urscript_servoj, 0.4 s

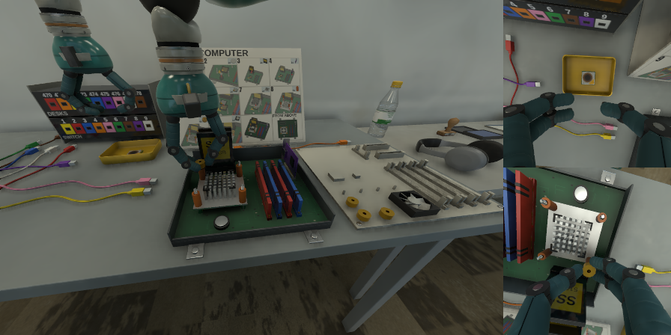R joints 98 23 -82 76 89 -80 -33, 484 44 72, 1 0 -100, -27 96 0, 9, tips 0 -14 145, 12 12 147, -12 14 147. L joints 91 46 -70 52 -94 84 -62, 647 263 125, 9 1 -100, 6 -100 -1, 33, tips 0 26 130, 12 -24 131, -12 -25 131. Torso joints 467. Base. Head -8 33. Camera 196 -13 235, 83 -12 -54, -14 -99 0
servoj([1.7120, 0.4058, -1.4387, 1.3212, 1.5569, -1.3958, -0.5742]) # right
rq_move(236) # right
set_thumb([0.000, -0.014, 0.145]) # right
set_index([0.012, 0.012, 0.147]) # right
set_middle([-0.012, 0.014, 0.147]) # right
servoj([1.5917, 0.8030, -1.2240, 0.9017, -1.6402, 1.4708, -1.0767]) # left
rq_move(187) # left
set_thumb([0.000, 0.026, 0.130]) # left
set_index([0.012, -0.024, 0.131]) # left
set_middle([-0.012, -0.025, 0.131]) # left
set_torso([0.467])
set_base([0.000, 0.000, 0.0000])
set_head([-0.1412, 0.5748])

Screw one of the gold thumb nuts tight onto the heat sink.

servoj([1.7104, 0.4030, -1.4335, 1.3216, 1.5542, -1.4017, 0.3816]) # right
rq_move(255) # right
set_thumb([0.000, 0.001, 0.138]) # right
set_index([0.012, 0.000, 0.142]) # right
set_middle([-0.012, 0.002, 0.141]) # right
servoj([1.5918, 0.8018, -1.2242, 0.8991, -1.6401, 1.4706, -1.0781]) # left
rq_move(188) # left
set_middle([-0.012, -0.024, 0.131]) # left
